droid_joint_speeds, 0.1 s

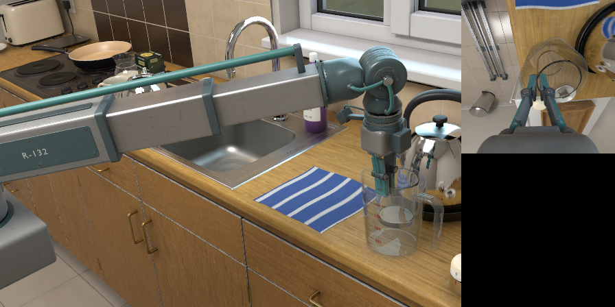R joints 42 97 161 161 2 -94 -130, 644 -517 1044, 6 0 -100, 100 -2 6, 5. Torso joints 688. Camera -141 -1079 1615, 55 71 -45, 75 -65 -10

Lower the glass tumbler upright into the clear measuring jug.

[0.00, -0.13, -0.004, -0.004, 0.00, 0.13, 0.00, 1.00, 0.000]
